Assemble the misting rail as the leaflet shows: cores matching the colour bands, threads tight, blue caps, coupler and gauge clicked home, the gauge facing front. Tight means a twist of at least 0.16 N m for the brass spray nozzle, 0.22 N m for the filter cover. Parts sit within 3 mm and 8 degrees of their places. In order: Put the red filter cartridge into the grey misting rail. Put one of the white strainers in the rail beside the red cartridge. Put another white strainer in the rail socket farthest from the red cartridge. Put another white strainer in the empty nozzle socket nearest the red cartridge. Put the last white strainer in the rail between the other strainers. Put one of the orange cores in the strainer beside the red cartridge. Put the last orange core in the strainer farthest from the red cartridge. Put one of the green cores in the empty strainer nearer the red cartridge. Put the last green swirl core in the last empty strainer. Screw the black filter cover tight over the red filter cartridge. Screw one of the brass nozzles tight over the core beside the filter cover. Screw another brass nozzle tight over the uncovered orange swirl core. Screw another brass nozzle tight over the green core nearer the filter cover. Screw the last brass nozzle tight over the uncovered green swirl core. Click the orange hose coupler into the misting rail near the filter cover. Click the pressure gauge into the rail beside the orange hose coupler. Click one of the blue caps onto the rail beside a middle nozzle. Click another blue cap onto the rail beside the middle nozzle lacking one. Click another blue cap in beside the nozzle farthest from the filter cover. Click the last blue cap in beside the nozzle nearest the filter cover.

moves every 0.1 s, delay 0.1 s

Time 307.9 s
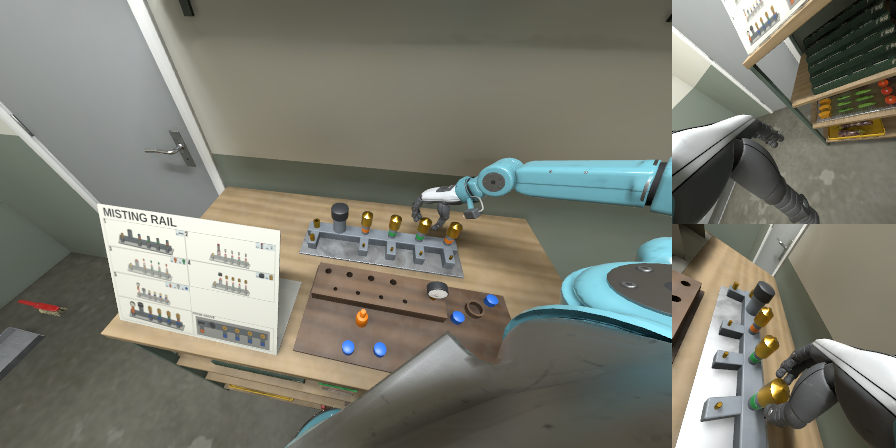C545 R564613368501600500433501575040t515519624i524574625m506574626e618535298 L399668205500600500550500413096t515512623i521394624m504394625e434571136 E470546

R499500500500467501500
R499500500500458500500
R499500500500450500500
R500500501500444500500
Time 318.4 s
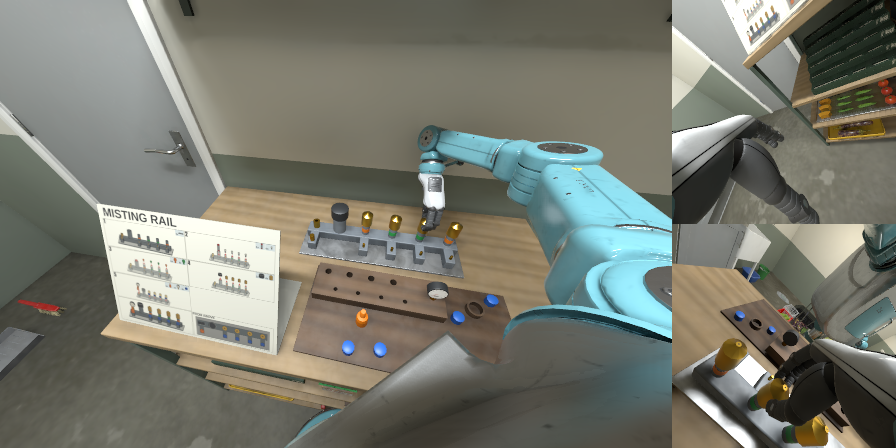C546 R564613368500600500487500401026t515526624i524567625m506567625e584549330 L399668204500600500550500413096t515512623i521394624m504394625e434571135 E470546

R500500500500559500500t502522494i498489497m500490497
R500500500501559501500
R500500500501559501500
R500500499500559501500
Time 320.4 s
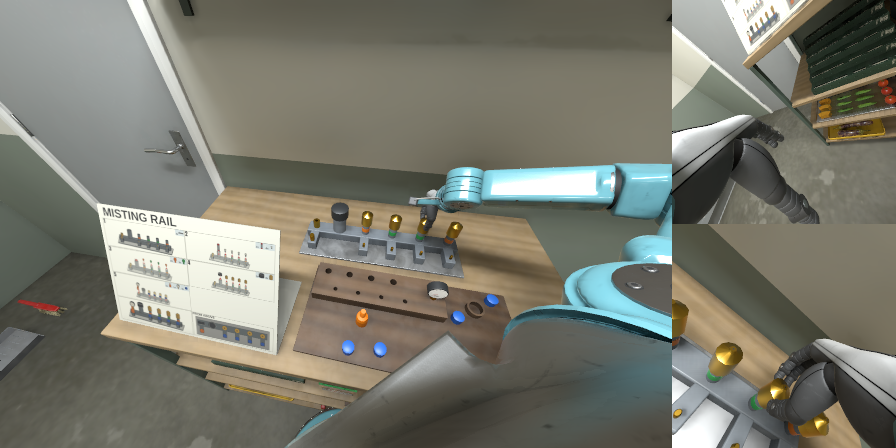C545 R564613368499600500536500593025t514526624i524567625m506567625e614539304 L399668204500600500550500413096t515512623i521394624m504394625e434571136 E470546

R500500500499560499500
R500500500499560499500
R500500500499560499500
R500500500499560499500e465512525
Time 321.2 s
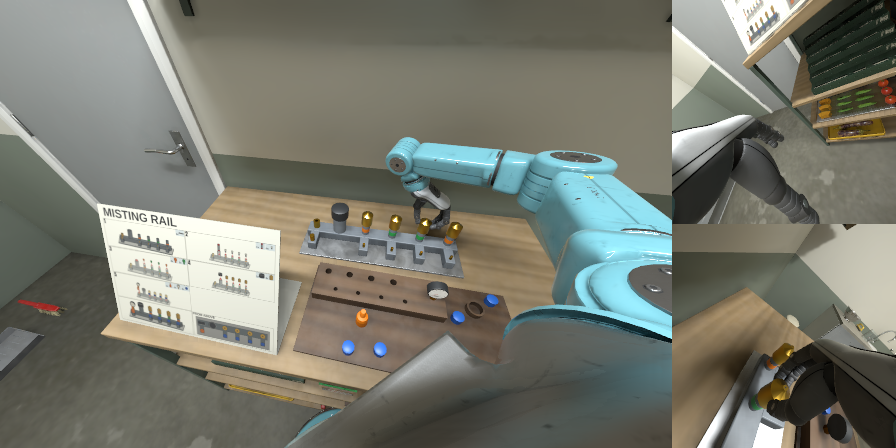C545 R564614369500600501593501464025t514526624i524566625m506567625e588551327 L399668204500600500550500413096t515512623i521394624m504394625e434571136 E470546

Rt505522493
hold
Rt503514497i499493499m500493498
R500500500t500502500i500499500m500499500
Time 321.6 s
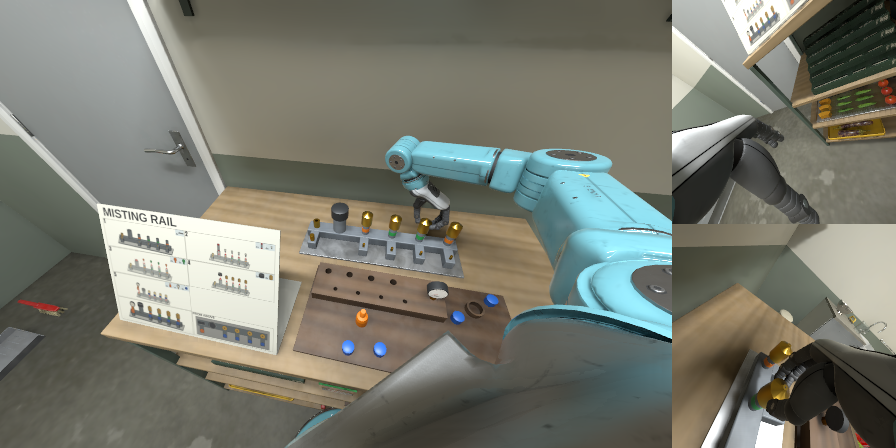C545 R564614369500600500590500456025t515526624i524567625m506567625e587551328 L399668204500600500550500413096t515512623i521394624m504394625e434571136 E470546

R500500500500499500500t499499500i500501500m500501500
R500500500500496500500t499499500m500502500
R500500500500486500500t499498500i500502500m500502500
R500500500500465500500t499498500i500502500m500502500
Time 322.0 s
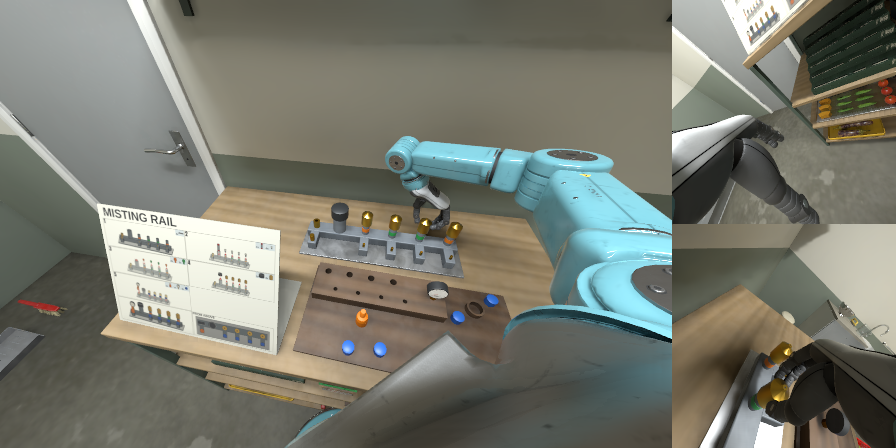C545 R564613368500600500591500459029t514524624i525568625m506569625e587551328 L399668204500600500550500413096t515512623i521394624m504394625e434571136 E470546

R500500500500448500500t500495500i500505500m500505500
R500500499500440500500t501496500
R500500499500439500500i499503500m500503500
R500500499499440500500t501499500
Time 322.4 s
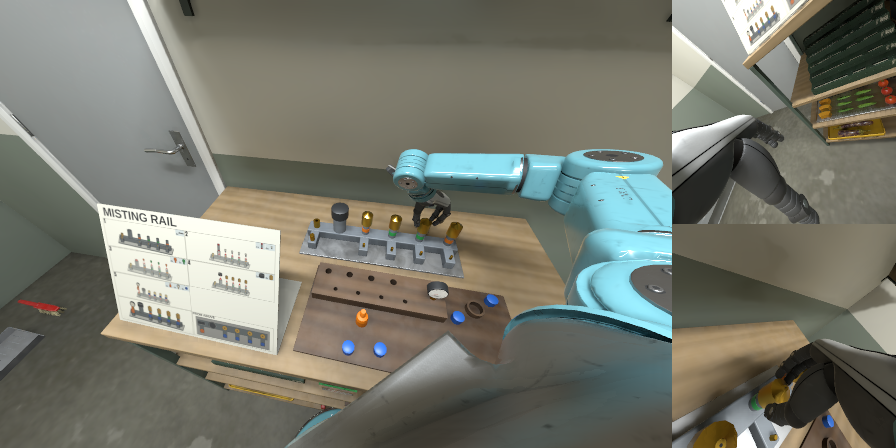C545 R564613369500600500594500534038t514520624i524573625m506574626e596548322 L399668204500600500550500413096t515512623i521394624m504394625e434571136 E470546

R500500500499440500500
R500501500500440501500
R501500499500441501500
R501500499500445501500
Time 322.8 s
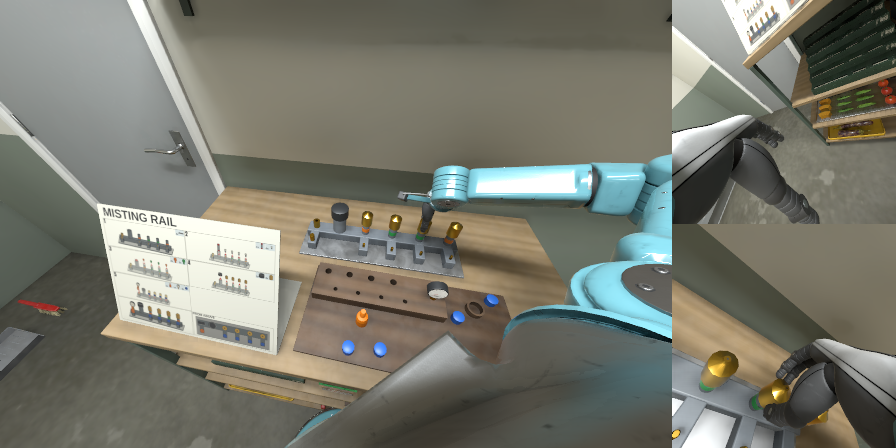C545 R563614368501600499534500594039t515520624i524573625m506574626e611542309 L399668204500600500550500413096t515512623i521394624m504394625e434571136 E470546

R501500500500450501500
R501500500500458501500
R501499501500466501500
R501499501500471501500
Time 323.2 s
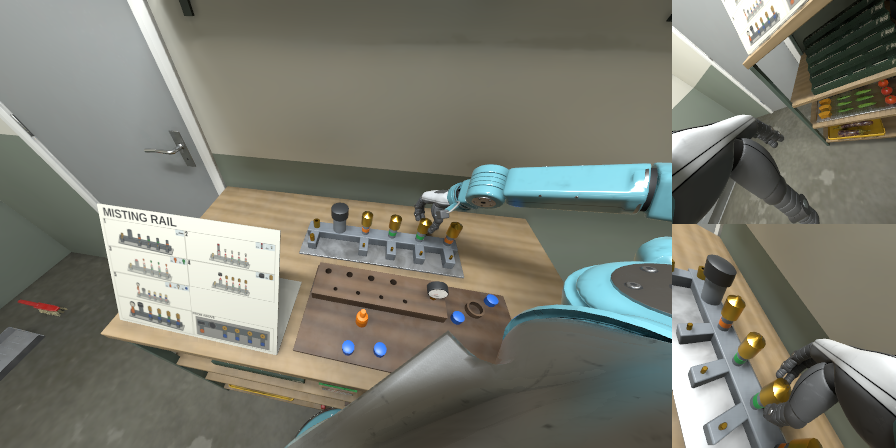C545 R563614368501600499467501594039t515520624i524573625m506574626e618536298 L399668204500600500550500413096t515512623i521394624m504394625e434571136 E470546

R501500501500472501500
R501500501500472501500
R500500501500471500500
R500500501500471500500
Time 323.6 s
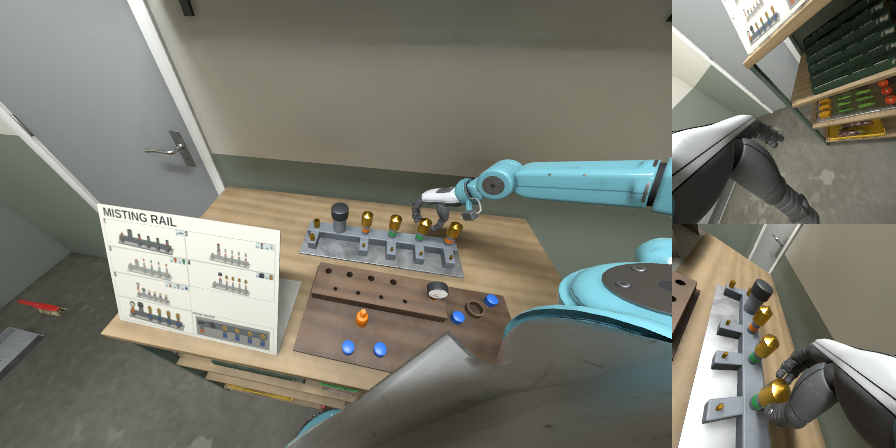C545 R564614368500600500432501574039t515520624i524573625m506574626e618535298 L399668204500600500550500413096t515512623i521394624m504394625e434571136 E470546

R500500500500471500500
R499500500500466501500
R499500500500457500500
R499500501500449500500
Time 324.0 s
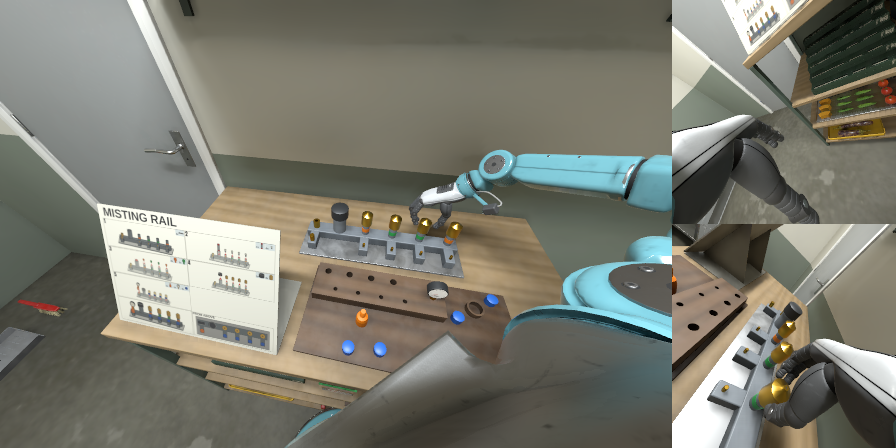C545 R564614368500600500406500535039t515520624i524573625m506574626e615538302 L399668205500600500550500413096t515512623i521394624m504394625e434571136 E470546

R500500500500444500500e471517538
R500500500500440500500
R500499501500439500500
R500501500500439499500
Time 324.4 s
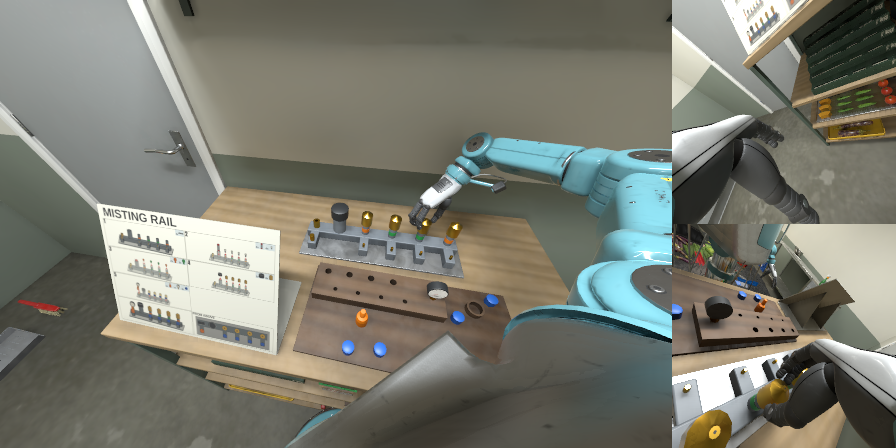C545 R564613368499600501411500455039t515520624i524573625m506574626e604545316 L399668204500600500550500413096t515512623i521394624m504394625e434571136 E470546

R500500500500439499500
R500500500500439498500e461502524
R500500500500439498500
R501500501500444498500
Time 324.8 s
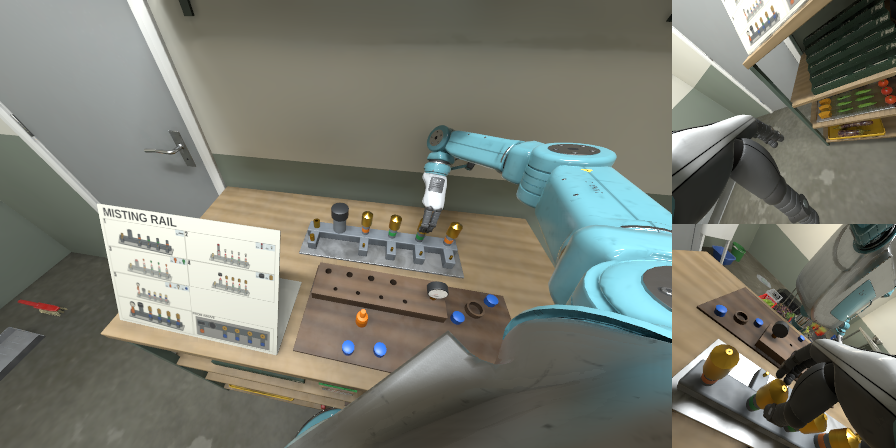C545 R563614368498600500467500406039t515520624i524573625m506574626e587549328 L399668204500600500550500413096t515512623i521394624m504394625e434571136 E470546

R501500501500466498500
R501501501501487498500
hold
R500500500500500500500
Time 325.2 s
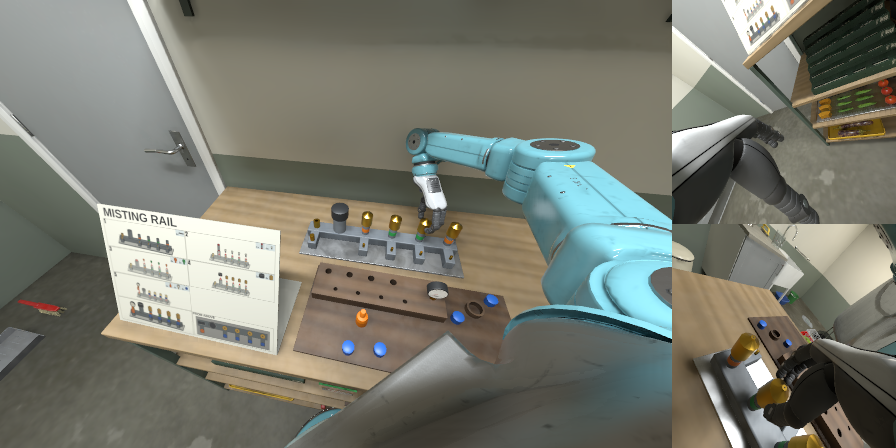C545 R564614369500600500520500402039t515520624i524573625m506574626e582548331 L399668205500600500550500413096t515512623i521394624m504394625e434571136 E470546

hold
hold
Rt500504500i500497500m500496500
Rt500506500i500495500m500494500
R500501500500501500500i500495500
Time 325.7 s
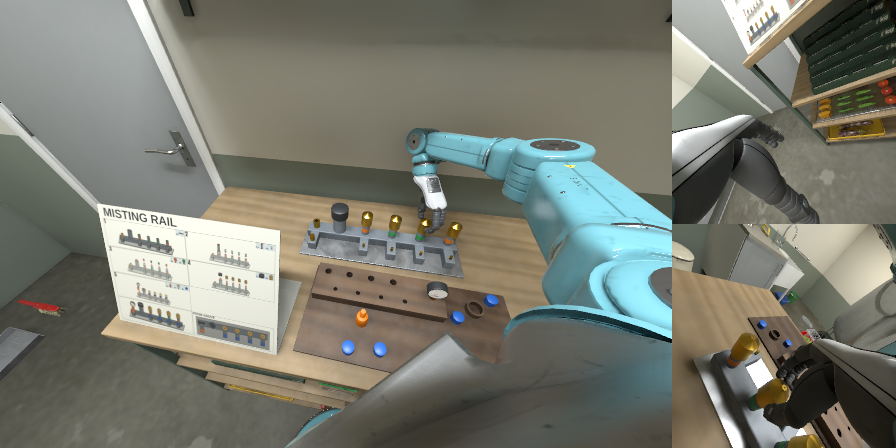C545 R564614369500600500519500402038t515520624i524573625m506574626e582548331 L399668205500600500550500413096t515512623i521394624m504394625e434571136 E470546

Rt500505500i500495500m500494500
R500500500500501500500t500499500i500495500m500494500
R500500500500503500500t501504499i500498499m500498499
R500500500500511500500t501515496i499494498m500494497
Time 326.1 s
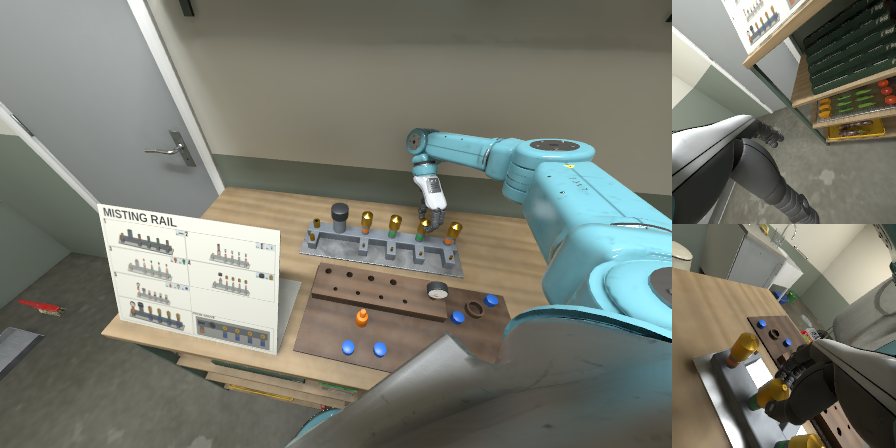C545 R564614369500600500518500402029t515524625i524568626m506568626e582548331 L399668205500600500550500413096t515512623i521394624m504394625e434571136 E470546

R500500500500521500500t502525493i499490497m499490495
R500500500500538500500t503527491i498488496m499488495
R500500499500552500500i498488497e522498488
R501500499500559500500
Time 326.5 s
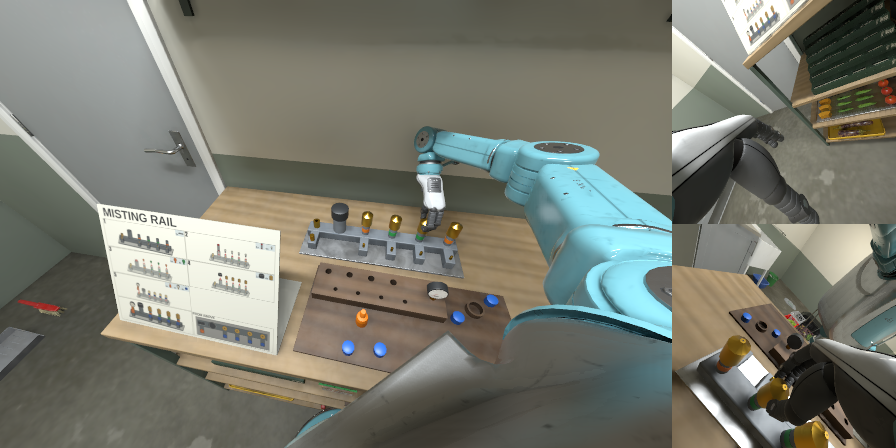C546 R564614368500600500496500400026t514526624i524567625m506566625e584549330 L399668204500600500550500413096t515512623i521394624m504394625e434571135 E470546

R500500499500561500500
R500500499500561500500
R500500499500561501500
R500500499500561501500
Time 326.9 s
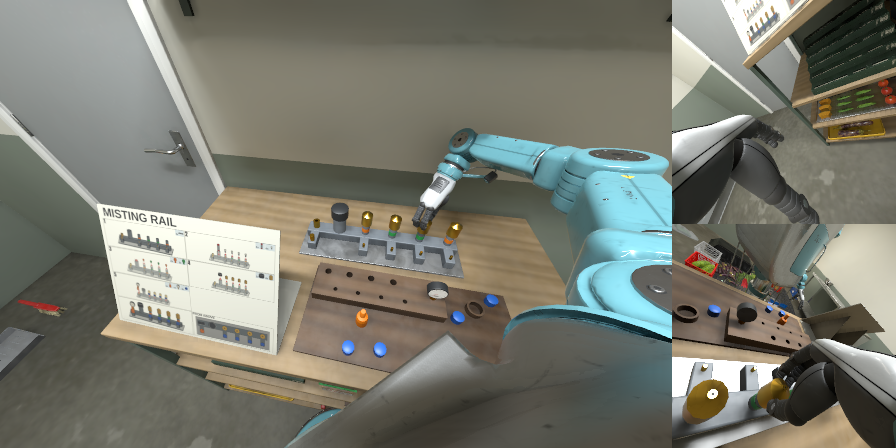C545 R564614369501600500416501446025t514526624i524567625m506566625e599547320 L399668204500600500550500413096t515512623i521394624m504394625e434571136 E470546

R500500499501560500500
R500500499501552500500
R500500499501544501500
R500500499500540500500
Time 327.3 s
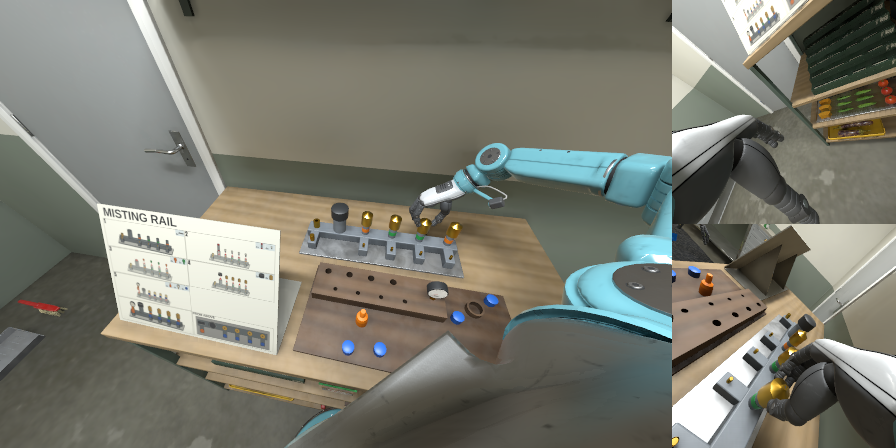C545 R564614369501600500404501527025t514527624i524567625m505566625e614540305 L399668205500600500550500413096t515512623i521394624m504394625e434571136 E470546

R500500499500536500500e509492485
R499500499500531500500t504525492i498487496
R499500499500529500500
R499500499500529500500
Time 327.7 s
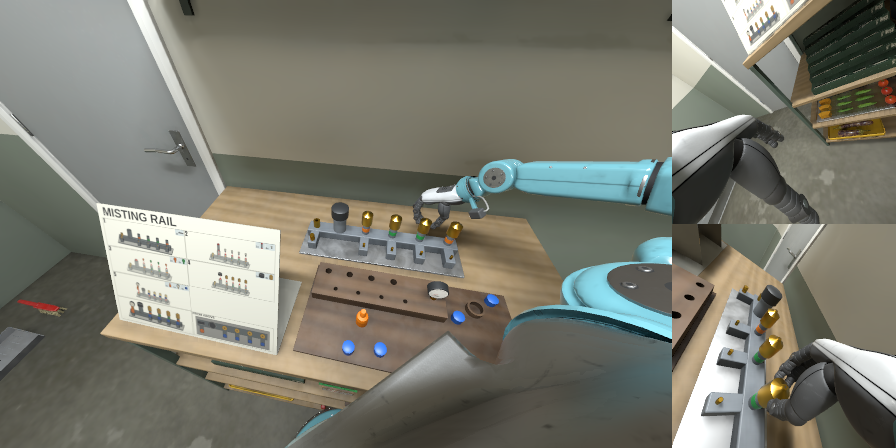C545 R564613368501600500430501572025t514527624i524567625m505566625e618535298 L399667204500600500550500413096t515512623i521394624m504394625e434571135 E470546

R499500499500531500500
R499500499500533500500
R499500499500534500500
R499500499500538500500
